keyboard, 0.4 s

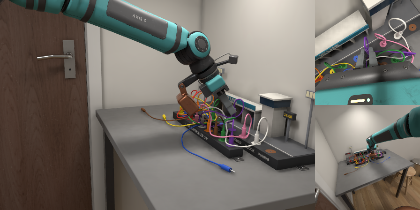R 229 249 918, 57 82 2, 3 0 -100, 10. Camera 342, 0 25 97, 100 -1 0

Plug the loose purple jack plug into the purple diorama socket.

> f28 s1 x10
